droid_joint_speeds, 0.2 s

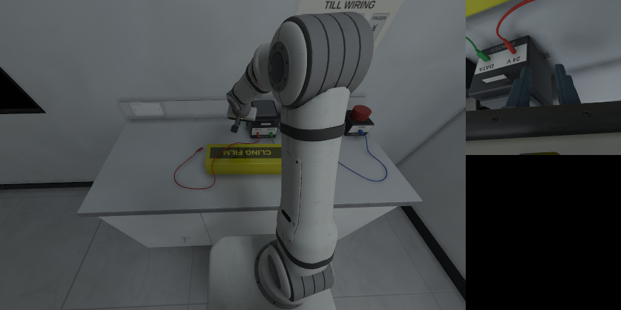R joints -14 20 112 -32 26 55, 620 84 953, 46 -13 -88, 26 97 0, 28. Torso joints 440. Base. Head -1 50. Camera 1 148 1467, 64 -2 -77, -3 -100 0

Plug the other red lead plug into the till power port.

[-0.55, 0.13, -0.13, -0.56, 0.39, 1.32, 0.75, 0.000, 0.000, 0.000, 0.00, 0.00, 0.00]
